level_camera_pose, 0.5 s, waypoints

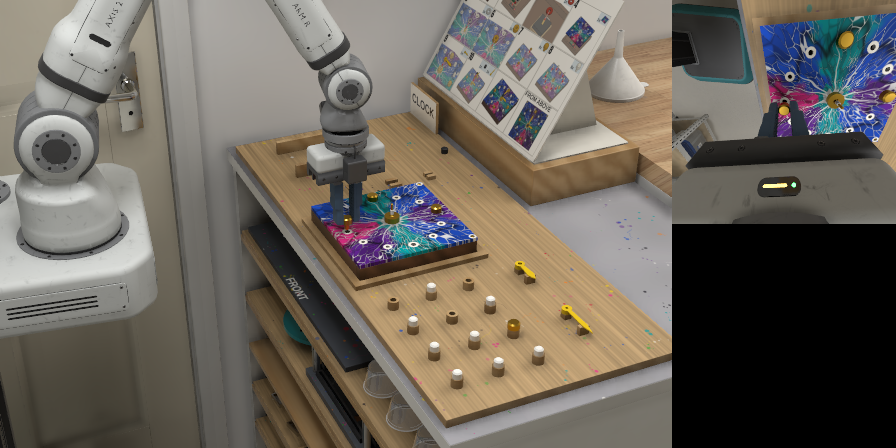R -3 872 1516, -1 100 0, 92 1 39, 16. Base. Camera 952, -1 51 86, 100 2 0
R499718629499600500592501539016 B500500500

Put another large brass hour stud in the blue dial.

R500720629499600500592501540000
